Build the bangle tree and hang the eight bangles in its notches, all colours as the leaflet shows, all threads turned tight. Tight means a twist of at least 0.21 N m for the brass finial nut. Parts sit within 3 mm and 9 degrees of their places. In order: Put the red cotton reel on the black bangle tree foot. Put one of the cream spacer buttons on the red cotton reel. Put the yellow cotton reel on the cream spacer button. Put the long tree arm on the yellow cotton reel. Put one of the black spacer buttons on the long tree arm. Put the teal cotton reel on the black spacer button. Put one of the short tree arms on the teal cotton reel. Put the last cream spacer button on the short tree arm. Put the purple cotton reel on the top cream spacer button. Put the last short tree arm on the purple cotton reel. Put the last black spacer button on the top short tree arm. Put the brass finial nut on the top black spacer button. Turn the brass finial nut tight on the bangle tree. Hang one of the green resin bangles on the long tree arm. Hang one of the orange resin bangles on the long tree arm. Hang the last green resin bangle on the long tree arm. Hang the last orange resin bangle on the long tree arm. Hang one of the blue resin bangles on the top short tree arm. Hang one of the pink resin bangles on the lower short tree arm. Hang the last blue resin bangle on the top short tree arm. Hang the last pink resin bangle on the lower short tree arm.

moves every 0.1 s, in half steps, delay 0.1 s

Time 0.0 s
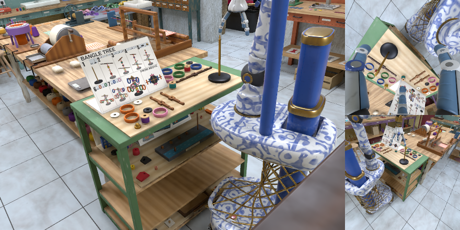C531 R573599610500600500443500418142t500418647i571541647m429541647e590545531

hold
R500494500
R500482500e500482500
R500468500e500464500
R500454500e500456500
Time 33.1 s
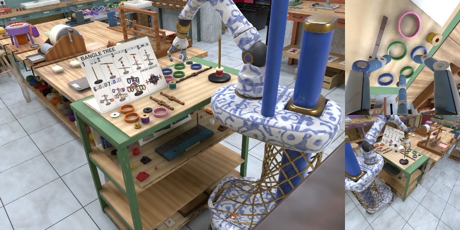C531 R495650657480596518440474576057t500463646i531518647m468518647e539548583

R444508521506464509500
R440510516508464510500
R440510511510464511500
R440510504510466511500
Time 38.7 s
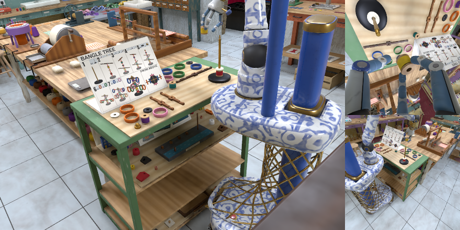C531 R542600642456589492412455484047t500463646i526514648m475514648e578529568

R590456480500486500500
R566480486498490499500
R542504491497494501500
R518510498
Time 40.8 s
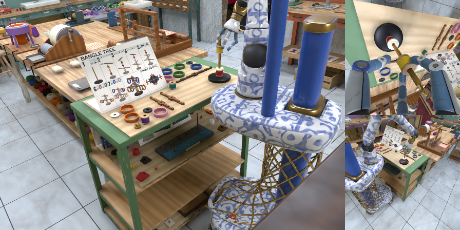C531 R560630637457589487414455477047t500463646i525514648m476514648e584533576

R501578498
R500568500
R501548498
R501528498
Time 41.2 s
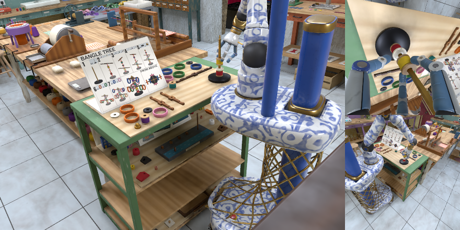C531 R560647637457589487414455476047t500463646i525514648m475514648e586538584

R500512500
R500502500
hold
hold
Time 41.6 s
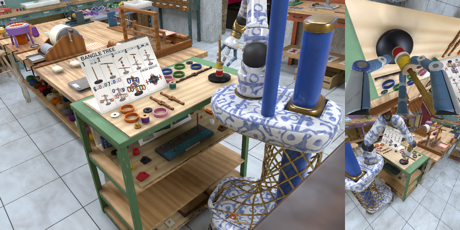C531 R560651637457589487414455476047t500463646i525514648m475515648e587539586

Ri497498499m506499498
Ri499499500m502500500
Rt500499500i500501500m499500500
Rt500498500i501501500m499501500
Rt500497500i502502500m499501500
R500500500t500497500i502502500m498502500
Rt500496500i503502500m496502500
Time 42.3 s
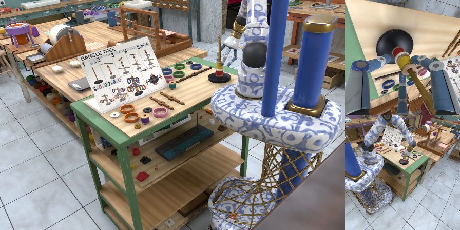C531 R560651637457589487414455476052t500461646i527515648m473516649e587539586

Rt500499500m497502500
Rt500501500i505503499m495503499
Rt500503500m496502498
R504498501i495497499m505497498
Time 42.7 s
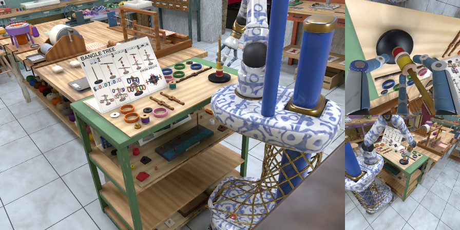C531 R560651637457589487414455476059t500459646i531518647m469518648e587539586

R522490507t500507500i494497499
R540482516500502500500t500510500m505497499
R533480541496510495500t500502500i497498499
R516482568493520488500t500505498i491494497m509495497
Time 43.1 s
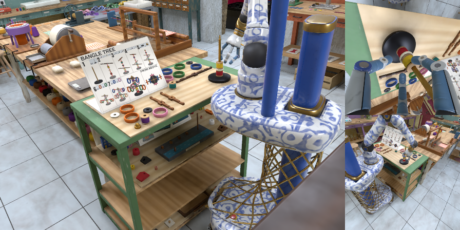C531 R566648640457589488413455478046t500468646i526515646m474515646e588539586

R491486587493526486500t500501500i500499500m499500500
R477488595492528483500t500506499i495497499m505497499
R462488595492530483500t500499501i503502502m497501502
R450490592494532484500t500501500i499500500m501499500
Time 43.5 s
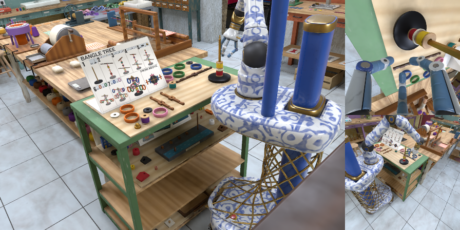C531 R564645659465593489406465498037t500471646i522512645m477513645e584545594

R436494580495532485500t500500501i503502501m497502501
R425496568496532483500
R410498546496532483500
R401502519498532484500
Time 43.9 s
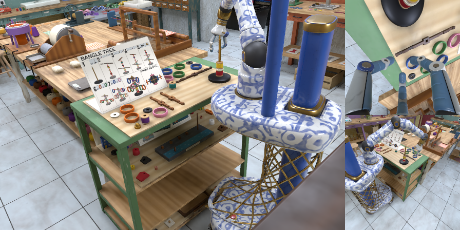C531 R550644675475596492405477522041t500471647i524514646m475514646e572556603

R402508489500532486500
R406512465500532486500
R413516446500532486500
R421522434500532486500
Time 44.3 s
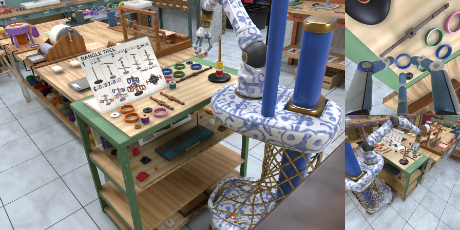C531 R530646672485599495411488544042t500471647i525514646m475515646e558557601

R431526426500532486500
R438530424500532486500
R446540425500532486500
R457548431502530487500
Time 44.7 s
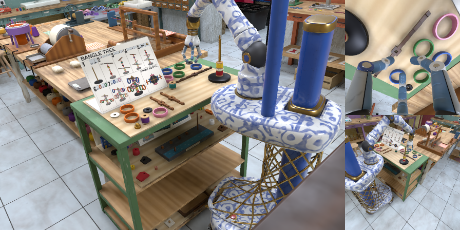C531 R516652656494600499424497565042t500471647i525514646m475515646e545552591

R473550454502522489500
R487544480502514494500
R496526495
hold
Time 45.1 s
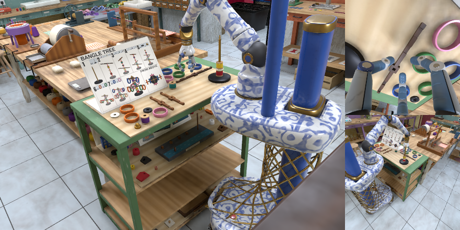C531 R511662648501600500434500575042t500471647i525514646m475515646e536553586

hold
hold
R497524501499502502500
R497546501
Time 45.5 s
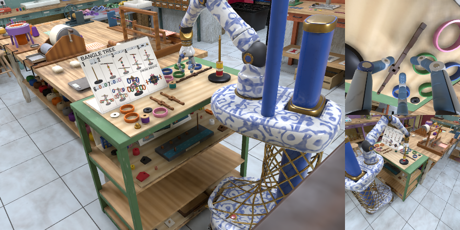C531 R510663648501600500434500575042t500471647i525514647m475515646e536554586

R497544501
R499530502
R500516500
hold
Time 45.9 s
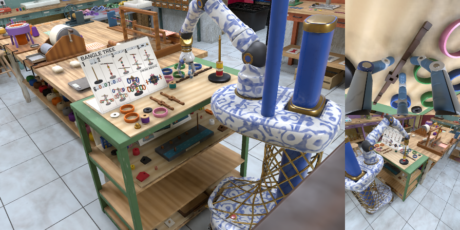C531 R510672648500600500435500576042t500471647i525514646m475515646e534558590

hold
hold
Rt500505500i496498500m504498500
hold
Rt500505500i496498500m504498500
